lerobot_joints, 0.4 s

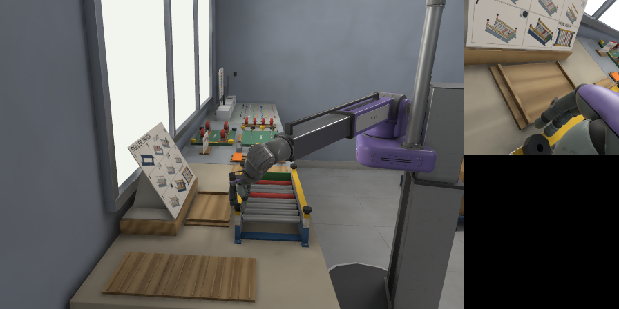R joints -60 85 310 -35 -96 107, 528 615 126, 0 0 -100, 69 -72 0, 48, tips 14 17 122, 24 80 122, 6 81 123, -9 31 76, -18 32 66. Torso joints 700. Base. Camera 220 1639 633, 29 -91 -29, -95 -31 1
{"j1.pos": -60.3, "j2.pos": 84.8, "j3.pos": 309.9, "j4.pos": -35.4, "j5.pos": -95.7, "j6.pos": 106.5, "grip.pos": 52, "thumb_x.pos": 14.5, "thumb_y.pos": 17.3, "thumb_z.pos": 121.6, "index_x.pos": 23.6, "index_y.pos": 80.1, "index_z.pos": 122.5, "middle_x.pos": 6.4, "middle_y.pos": 80.6, "middle_z.pos": 122.9, "ring_x.pos": -8.9, "ring_y.pos": 30.6, "ring_z.pos": 75.8, "little_x.pos": -17.7, "little_y.pos": 31.8, "little_z.pos": 66.3, "t1.pos": 699.8, "forward.pos": 0.0, "left.pos": 0.0, "turn_left.pos": 0.0}

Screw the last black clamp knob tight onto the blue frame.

{"j1.pos": -59.6, "j2.pos": 84.3, "j3.pos": 247.9, "j4.pos": -36.6, "j5.pos": -75.5, "j6.pos": 79.8, "grip.pos": 50, "thumb_x.pos": 14.6, "thumb_y.pos": 16.9, "thumb_z.pos": 121.6, "index_x.pos": 23.6, "index_y.pos": 77.8, "index_z.pos": 122.5, "middle_x.pos": 6.4, "middle_y.pos": 79.0, "middle_z.pos": 122.6, "ring_x.pos": -8.8, "ring_y.pos": 31.5, "ring_z.pos": 77.8, "little_x.pos": -17.8, "little_y.pos": 32.4, "little_z.pos": 70.9, "t1.pos": 699.8, "forward.pos": 0.1, "left.pos": 0.1, "turn_left.pos": 0.0}
